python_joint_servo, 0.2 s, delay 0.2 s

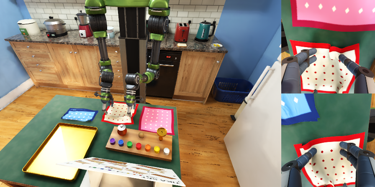R joints -24 2 115 -18 -83 -155, 488 -77 829, -2 0 -100, -100 8 2, 59, tips 0 -38 145, 12 37 147, -12 38 147. L joints -20 1 117 -11 -80 -165, 492 92 830, -2 0 -100, 100 -5 -2, 57, tips 0 36 145, 12 -37 147, -12 -37 147. Torso joints 561. Base. Camera 1143 258 1534, -77 -12 -63, -15 99 0
right.servo_j([-0.415, 0.036, 2.016, -0.307, -1.440, -2.702])
right.gripper.move(0.059)
right.move_thumb(0.000, -0.038, 0.145)
right.move_index(0.012, 0.037, 0.147)
right.move_middle(-0.012, 0.038, 0.147)
left.servo_j([-0.349, 0.019, 2.037, -0.190, -1.400, -2.872])
left.gripper.move(0.057)
left.move_thumb(0.000, 0.036, 0.145)
left.move_index(0.012, -0.037, 0.147)
left.move_middle(-0.012, -0.037, 0.147)
torso.move(0.561)
base.move(0.000, 0.000, 0.000)

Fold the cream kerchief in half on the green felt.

right.servo_j([-0.411, 0.041, 2.002, -0.305, -1.435, -2.702])
right.gripper.move(0.058)
right.move_middle(-0.012, 0.037, 0.147)
left.servo_j([-0.345, 0.024, 2.023, -0.183, -1.393, -2.879])
left.gripper.move(0.058)
left.move_thumb(0.000, 0.038, 0.145)
